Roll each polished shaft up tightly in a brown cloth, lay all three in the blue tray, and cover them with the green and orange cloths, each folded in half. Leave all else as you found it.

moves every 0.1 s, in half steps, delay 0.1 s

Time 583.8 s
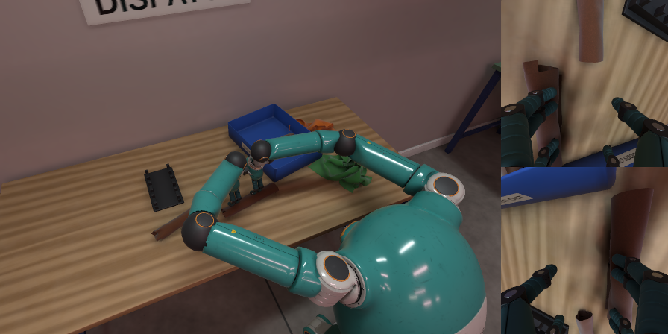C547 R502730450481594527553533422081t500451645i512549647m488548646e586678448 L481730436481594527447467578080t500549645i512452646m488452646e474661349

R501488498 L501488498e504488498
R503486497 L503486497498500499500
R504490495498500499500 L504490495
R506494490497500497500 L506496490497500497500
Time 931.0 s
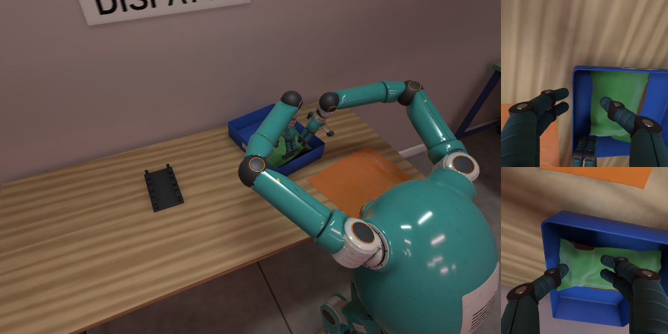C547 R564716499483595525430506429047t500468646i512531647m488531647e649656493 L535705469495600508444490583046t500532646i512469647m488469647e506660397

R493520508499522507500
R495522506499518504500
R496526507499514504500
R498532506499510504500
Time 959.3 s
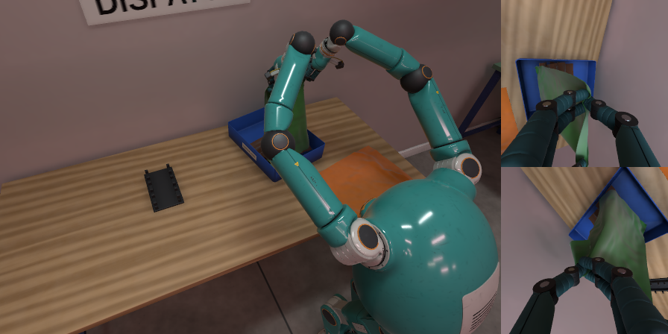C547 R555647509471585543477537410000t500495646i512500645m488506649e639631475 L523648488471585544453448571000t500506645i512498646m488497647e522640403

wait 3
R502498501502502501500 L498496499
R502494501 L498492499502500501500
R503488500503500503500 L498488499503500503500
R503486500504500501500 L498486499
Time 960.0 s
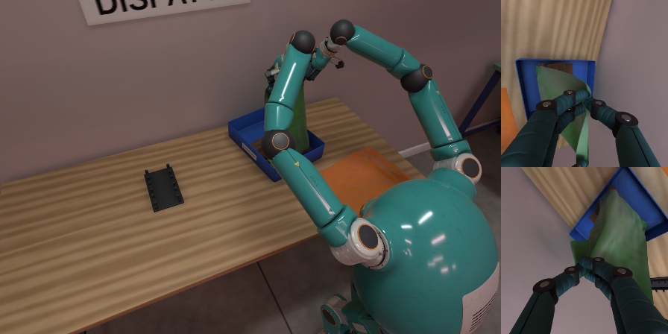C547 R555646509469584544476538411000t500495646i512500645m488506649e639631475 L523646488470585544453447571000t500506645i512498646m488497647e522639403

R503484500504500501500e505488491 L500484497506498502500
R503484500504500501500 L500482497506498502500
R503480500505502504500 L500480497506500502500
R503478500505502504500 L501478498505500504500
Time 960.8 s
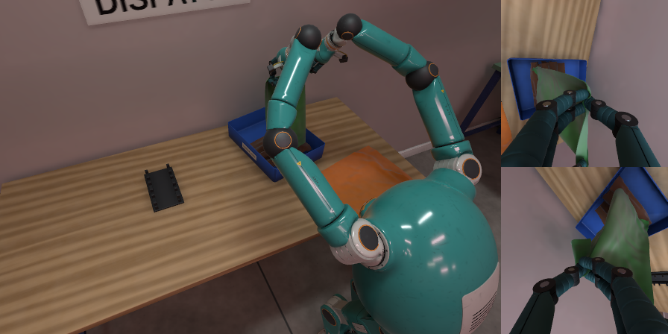C547 R556637509466580550475543413000t500495646i512500645m488506649e641627473 L524638487467580550456440566000t500506645i512498646m488497647e523637401

R503472500507502504500 L501472496507500504500
R501472498507502504500 L498472496507498504500
R503474497507500504500 L500472497508498507500
R504474498506500505500 L500472497508500507500
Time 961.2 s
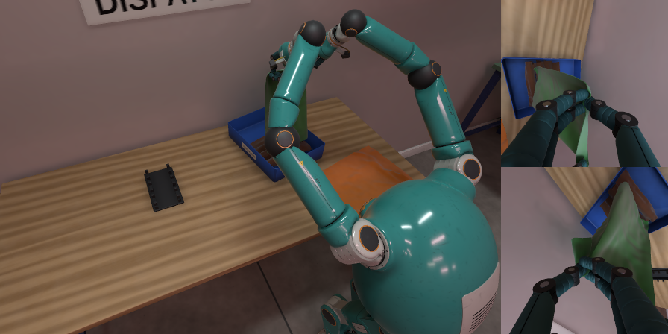C547 R556631508463575554473547416000t500495646i512500645m488506649e642625471 L524632487463576554458434563000t500506645i512498646m488497647e524634400

R503472500508500507500 L500472497509500505500
R503472500509500505500 L500472497509500505500
R503474497507502504500 L500474497507498504500
R503476497507502504500 L500474497507498504500
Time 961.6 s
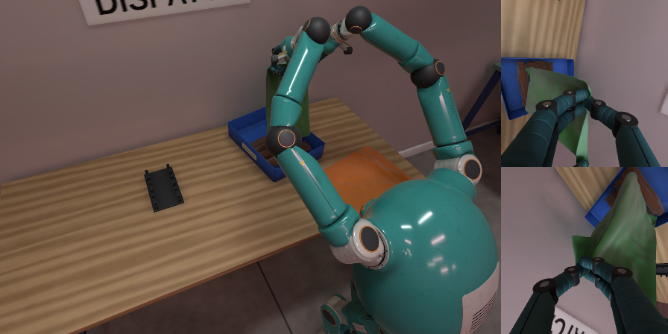C547 R556625508460571558471550419000t500495646i512500645m488506649e643623470 L524626486461571558461430559000t500506645i512498646m488497647e525632398

R503478500507500504500 L500476497507500504500
R503478500506500505500e507486492 L500478497507500504500
R503478500505500504500 L500478497507500504500
R503480500506500502500 L500480497505500504500
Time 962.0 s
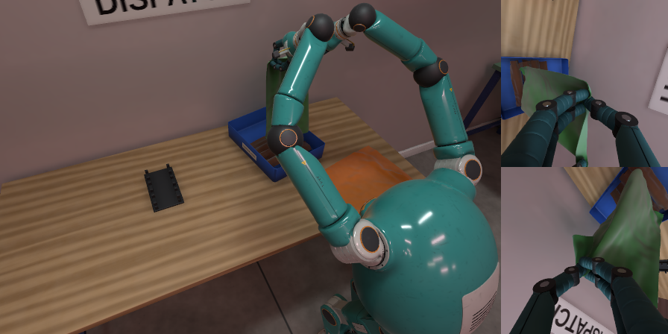C547 R557620507458567561469553421000t500495646i512500645m488506649e644621469 L525621486459567562463426556000t500506645i512498646m488497647e525630397

R502484501 L500484497505500504500
R502486501503502503500 L498486499505498504500
R501488498503502503500 L498486499504498501500
R503490500503500503500 L498490499504500501500
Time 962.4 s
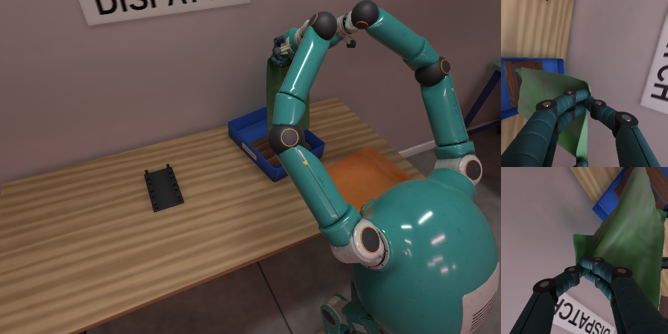C547 R557617507457565563468555422000t500495646i512500645m488506649e644620468 L525618486457565563464424554000t500506645i512498646m488497647e526629397

hold
hold
hold
L498500499
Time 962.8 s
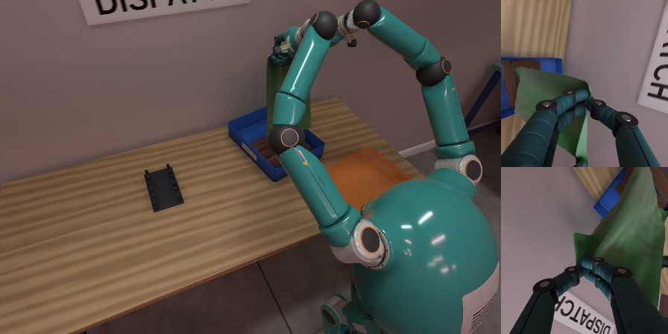C547 R557616507456564563468555423000t500495646i512500645m488506649e645620468 L525617486457564564465423553000t500506645i512498646m488497647e526629396

hold
hold
hold
hold
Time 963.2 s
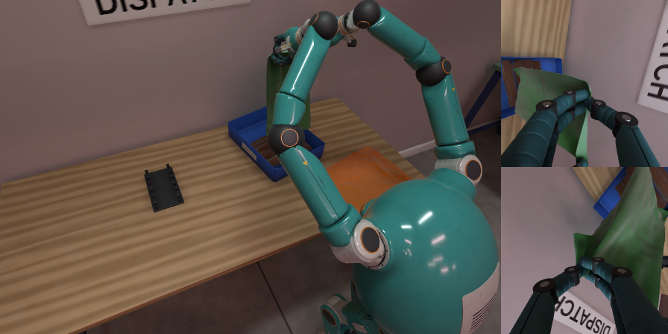C547 R557616507456564563468555423000t500495646i512500645m488506649e645620468 L525617486457564564465423553000t500506645i512498646m488497647e526629396

hold
hold
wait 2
B499502499
B499505499
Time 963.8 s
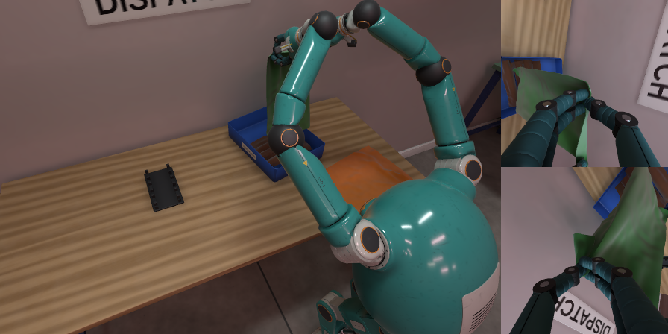C547 R557616507456564563468555423000t500495646i512500645m488506649e645620468 L525617486457564564465423553000t500506645i512498646m488497647e526629396

B498509498
B497512497
B497515496
B496517495
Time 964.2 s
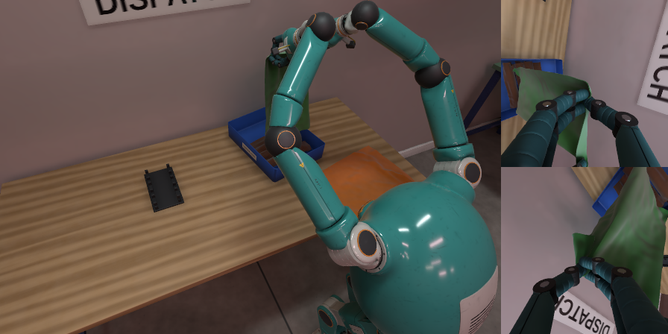C547 R555616504457564564467555423000t500495646i512500645m488506649e642620464 L522617483458563565465423553000t500506645i512498646m488497647e522629394

B496520494
B495523494
B494526494
B494528493
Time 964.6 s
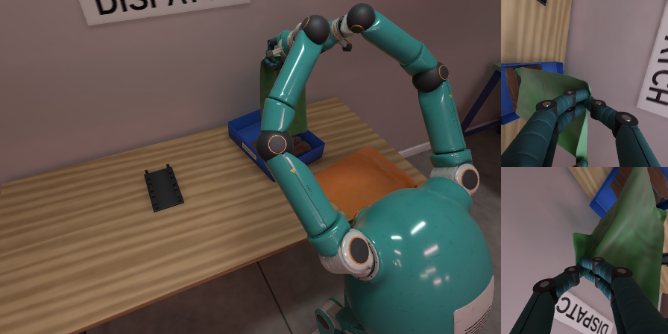C547 R550616498458564564466555423000t500495646i512500645m488506649e637620457 L518617478459564565466423554000t500506645i512498646m488497647e516629388

B494530492
B493531491
B493533491
B493535491
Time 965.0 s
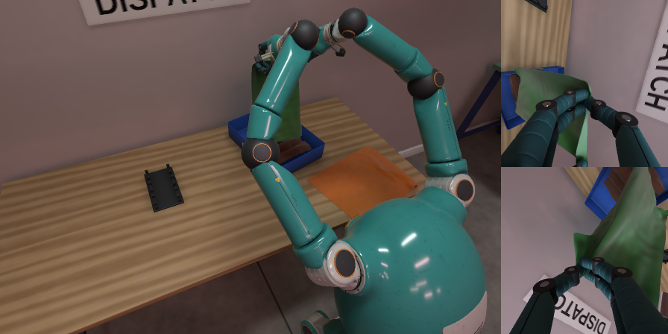C547 R544616490459564565464555424000t500495646i512500645m488506649e629620446 L511617471461564567468423555000t500506645i512498646m488497647e507629381

B492537490
B492538490
B492538490
B492539490
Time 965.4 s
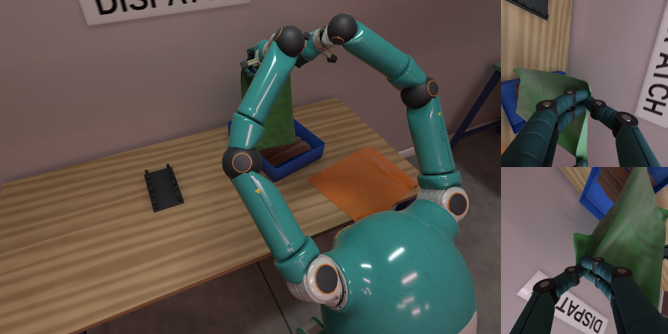C547 R537616482461564567462555425000t500495646i512500645m488506649e622620438 L503617463463563568469423555000t500506645i512498646m488497647e498629375

B491539489
B491540489
B492540489
B492539490
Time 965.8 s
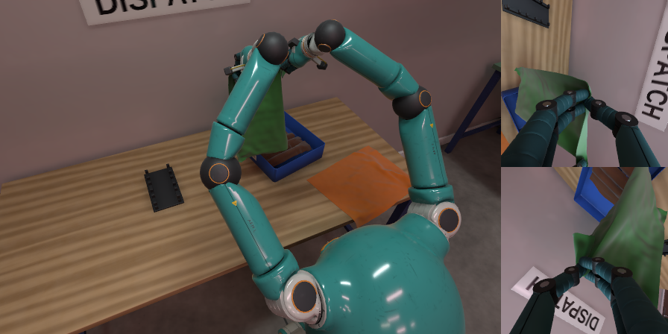C547 R527616471464564568459555427000t500495646i512500645m488506649e610620422 L493617453465563569471423557000t500506645i512498646m488497647e483629365

B492539490
B492538490
B492536490
B492535490
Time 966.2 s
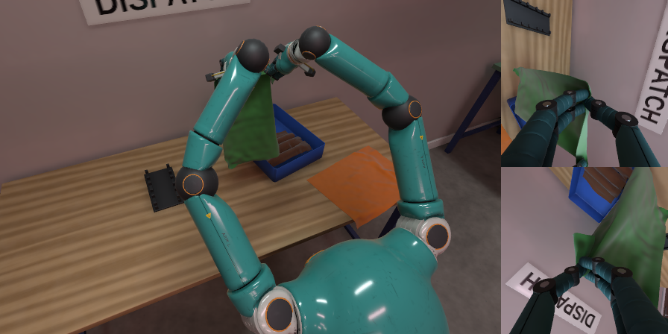C547 R518616462466564569457555428000t500495646i512500645m488506649e599620411 L483617446467563570473423557000t500506645i512498646m488497647e471629357

B493534491
B493531492
B494530492
B494527492
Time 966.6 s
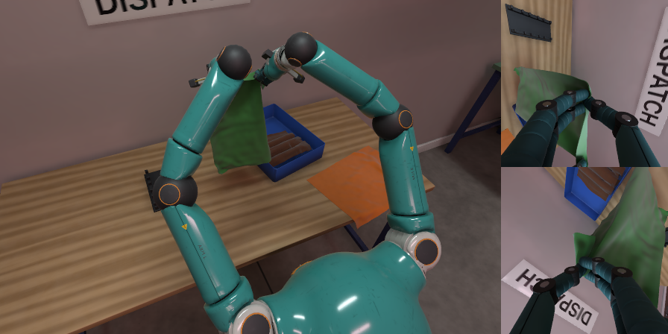C547 R511616455468564570455555429000t500495646i512500645m488506649e590620401 L475617439469563571474423558000t500506645i512498646m488497647e461629351

B495525493
B495523494
B495521495
B496518495
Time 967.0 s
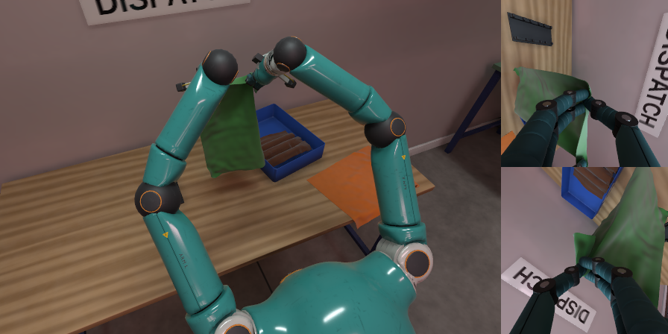C547 R506616450469564570454555430000t500495646i512500645m488506649e585620396 L470617435470563571475423559000t500506645i512498646m488497647e455629348

B497515496
B498511497
B498508498
B499505499
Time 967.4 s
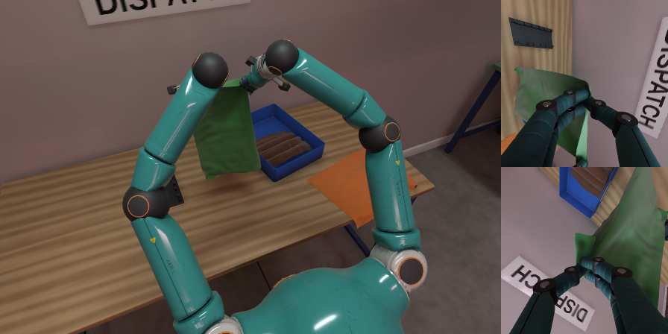C547 R502616447470564571453555431000t500495646i512500645m488506649e580620391 L466617433471564572476423559000t500506645i512498646m488497647e450629345

hold
hold
hold
hold
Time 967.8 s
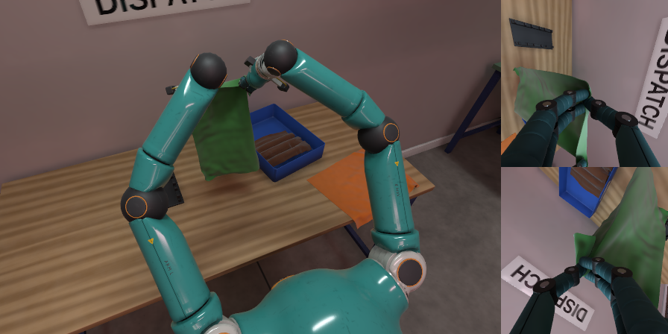C547 R502616447470564571453555431000t500495646i512500645m488506649e580620391 L466617433471564572476423559000t500506645i512498646m488497647e449629345

hold
R498500499500500500500 L498500499
R500500500 L500500500
hold
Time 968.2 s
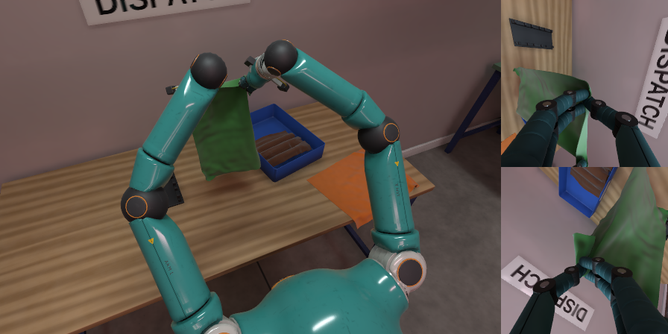C547 R502616447469564571453555431000t500495646i512500645m488506649e580620391 L466617432471563572476423559000t500506645i512498646m488497647e449629345

hold
hold
hold
hold
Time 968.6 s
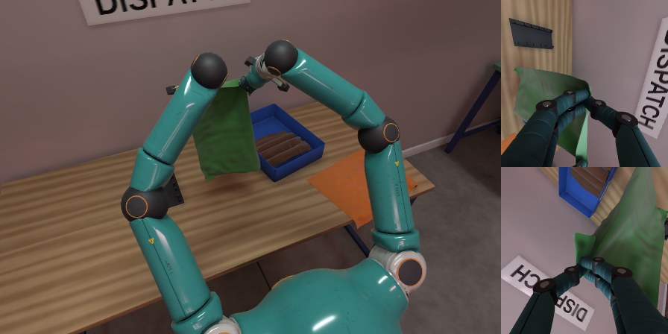C547 R502616447470564571453555431000t500495646i512500645m488506649e580620391 L466617432471563572476423559000t500506645i512498646m488497647e449629345

R500502500499502502500 L500502500
R500504500497506503500 L498504499
R500506500495508506500 L497504500498500499500
R500506500495510509500 L497506500496500499500
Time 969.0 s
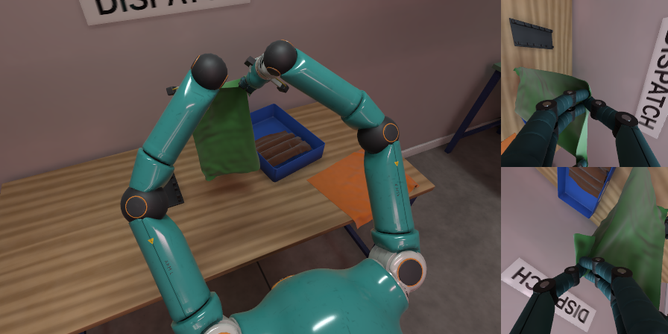C547 R502617447470565570450552431000t500495646i512500645m488506649e579620391 L466617432471564571476423559000t500506645i512498646m488497647e449629345

R500508500494514510500 L498508499496500499500
R500510500492518512500 L498510499496500499500
R498512499491520513500 L496512499496500499500
R498512499490520515500 L496514499494500498500
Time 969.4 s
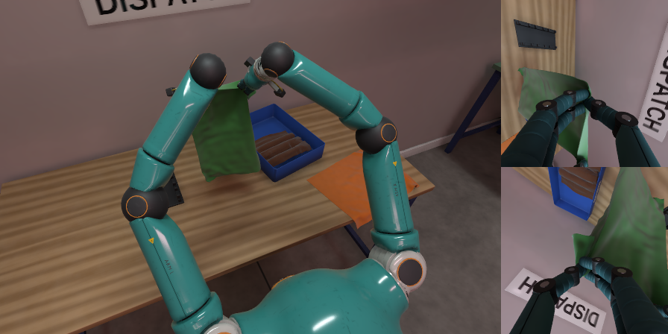C547 R501619447473566570437543435000t500495646i512500645m488506649e578621391 L466620432472566569475425562000t500506645i512498646m488497647e449630345

R499514502488522516500 L498514499494500498500
R500516500487524518500 L498514499494500498500
R500516500486526519500 L496514499494500498500
R500516500486526519500 L494516498494500498500
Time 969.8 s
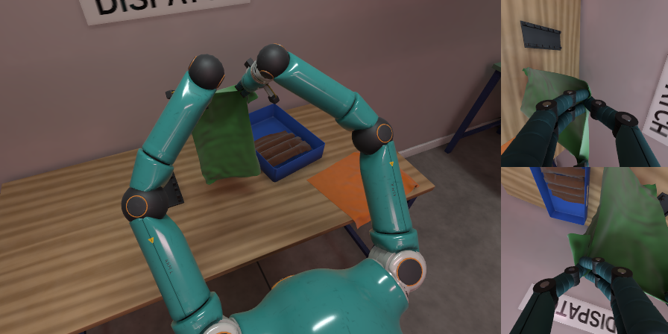C547 R501622447476569568422527444000t500495646i512501645m488506649e576622392 L465623432473570566474429565000t500506645i512498646m488497647e449631346

R498516499486526519500 L494518498494500498500
R498518499486528519500 L496518499493500496500
R499518502484528521500 L496516499493500496500
R499518502484528521500e496502499 L496516499493500499500
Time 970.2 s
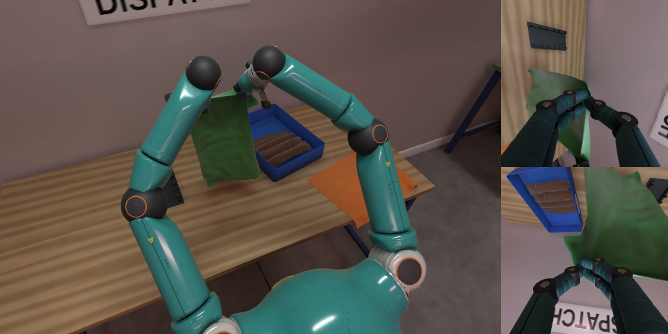C547 R501626446478573565411512457000t500495646i512501645m488506649e575623392 L465626432475573563473432568000t500506645i512498646m488497647e448632346

R500516500486528519500 L494516498493500499500
R500514497487526521500 L497518497494500498500
R498516499487526521500 L496518499493500496500
R500516500487524518500 L496516499493500496500
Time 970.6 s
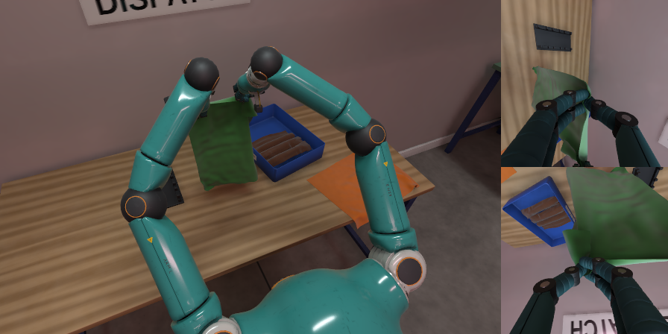C547 R500630446479577561403492478000t500495646i512501645m488506649e573624393 L464631431477577559472436572000t500506645i512498646m488497647e447633347

R500516500487522518500 L497514500494500498500
R500514500488522516500 L497512500496500499500
R500512500490520515500 L498512499496500499500
R498510499491518513500 L497512497496500499500
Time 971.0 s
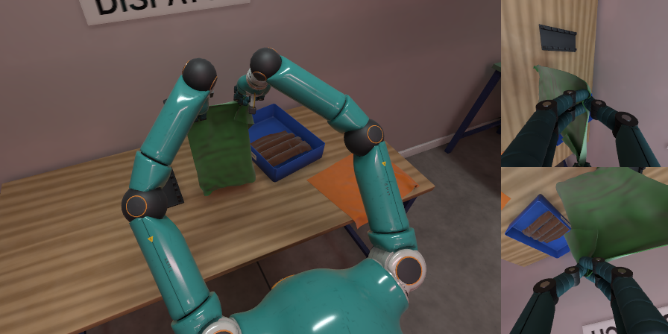C547 R500633446480579557402480493000t500496646i512501645m488506649e573625394 L464633431478579557471439574000t500506645i512498646m488497647e447634348

R500508500492514512500 L496508499496500499500
R500508500492512509500 L497506500
R500506500495508506500 L498506499498500499500
R500504500496506505500 L498504499498500499500
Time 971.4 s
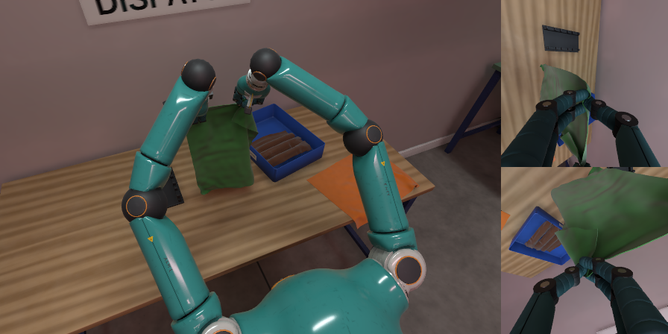C547 R500635446479581554404472505000t500496646i512501645m488506649e573626395 L463635431479581555470442576000t500506645i512498646m488497647e447635348

L498502499
hold
hold
hold
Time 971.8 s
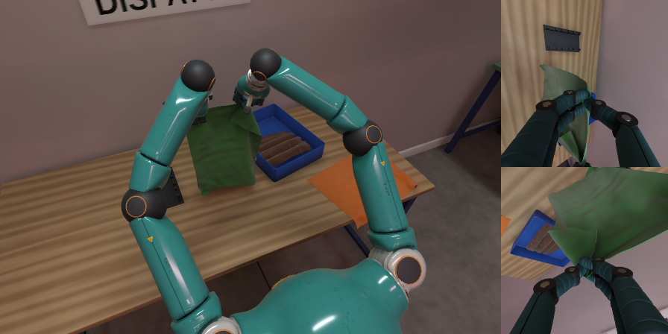C547 R500635446479582554405471507000t500496646i512501645m488506649e573626395 L463636431479581554470442576000t500506645i512498646m488497647e447635348

hold
hold
hold
hold
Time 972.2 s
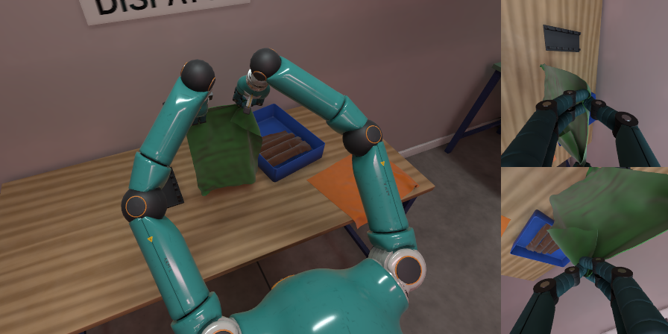C547 R500635446479582554405471507000t500496646i512501645m488506649e573626395 L463636431479581554470442576000t500506645i512498646m488497647e447635348

hold
hold
hold
hold
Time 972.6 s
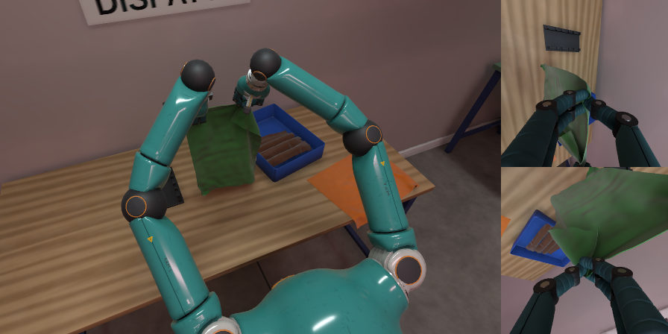C547 R500635446479582554405471507000t500496646i512501645m488506649e573626395 L463636431479581554470442576000t500506645i512498646m488497647e447635348

hold
hold
hold
hold
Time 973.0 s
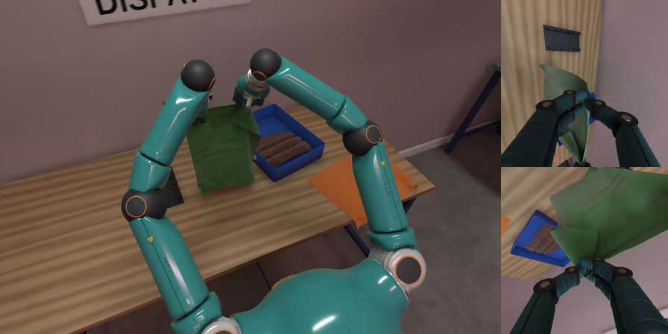C547 R500635446479582554405471507000t500496646i512501645m488506649e573626395 L463636431479581554470442576000t500506645i512498646m488497647e447635348

hold
hold
hold
hold
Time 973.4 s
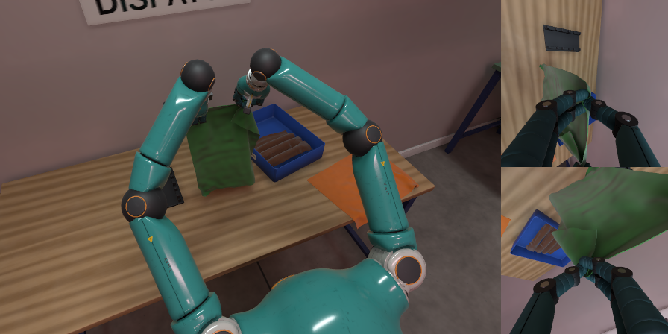C547 R500635446479582554405471507000t500496646i512501645m488506649e573626395 L463636431479581554470442576000t500506645i512498646m488497647e447635348

hold
hold
hold
hold
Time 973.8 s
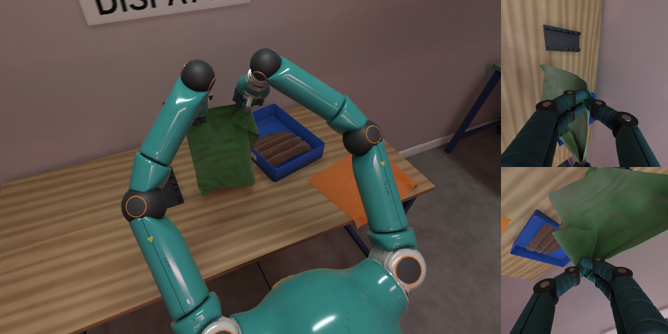C547 R500635446479582554405471507000t500496646i512501645m488506649e573626395 L463636431479581554470442576000t500506645i512498646m488497647e447635348

hold
R500504500503498500500 L502498501
R498510499t500506496i500500499m500492495 L503498503
R498514499504498498500t500490499i500514501m500507497 L506496502
R498514496504496498500t500478500i500524502m500519498 L509496502
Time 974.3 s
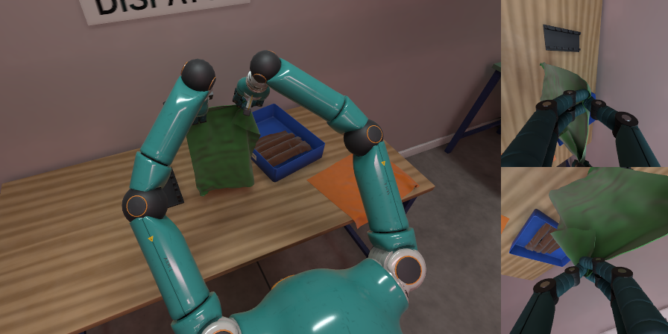C547 R500636446479581555405471506000t500495646i512502645m488507649e574627396 L464635431479581554470442576000t500506645i512498646m488497647e448634349

R497516495504494498500t500476501i500525502m500522499 L510494504
R497520495504494498500t500482500e516500503 L510494504
R497522495506496500500m500508500e517500505 L512494505
R497520495506496500500t500497500 L510496504
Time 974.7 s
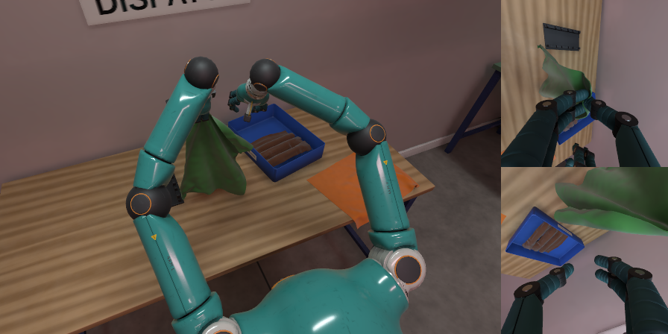C547 R499640445478579557404472502037t500472646i512526647m488527647e578627397 L466634432479582554470442576000t500506645i512498646m488497647e450634350

R495516496504496498500 L510494504
R497518497504496498500 L510498504
R497514497504496498500 L507496504
R498510499 L506496502
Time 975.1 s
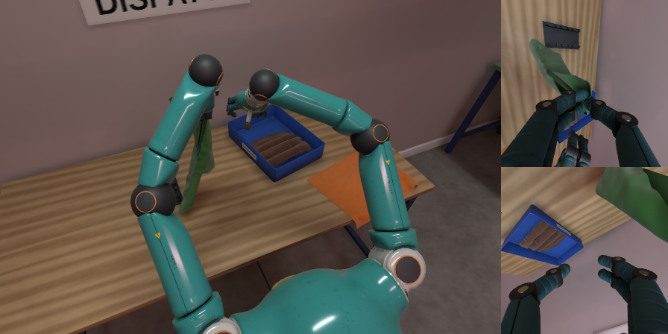C547 R498644444477577560404473498040t500470646i512528647m488528647e580628398 L468633433479581554470442576000t500506645i512498646m488497647e452633350

R498506499501498498500
hold
hold
hold
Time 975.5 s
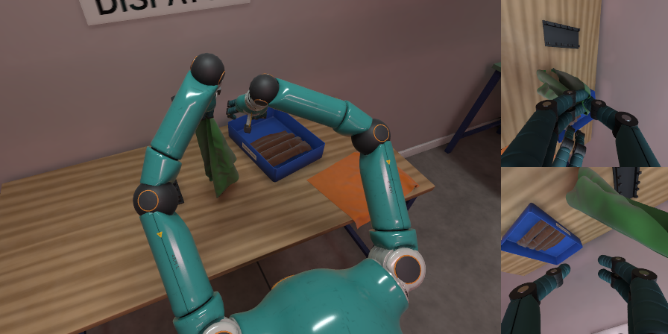C547 R498645444477576560404474496040t500470646i512528647m488528647e580629399 L468633433479581554470442576000t500506645i512498646m488497647e453633350

hold
hold
hold
R504504495502498501500 L500500500499502502500
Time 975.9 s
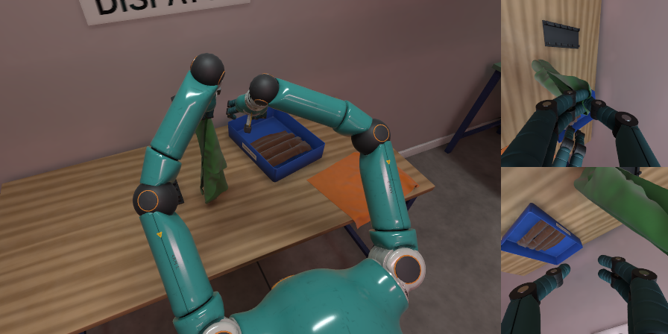C547 R498645444477576560404474496040t500470646i512528647m488528647e580629399 L468633433479581554470442576000t500506645i512498646m488497647e453633350

R509510492502496501500 L500500500497504503500
R517516493503492500500 L503498500495506506500
R518520492504490501500 L503498500495506509500
R521524489504488501500 L502498501495508509500
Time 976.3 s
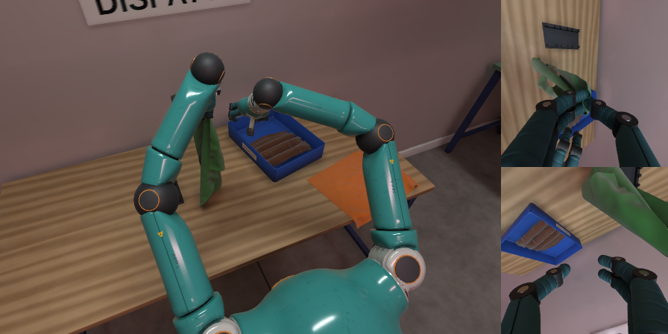C547 R500647443475575561404473493040t500470646i512528647m488528647e584629400 L468633433478582553474443578000t500506645i512498646m488497647e454632351

R523526486504486501500 L502500501492510509500
R525530484507486501500 L502500501491510511500
R527532484507484501500 L504498501492510512500
R526534483507482501500 L504498501491512513500
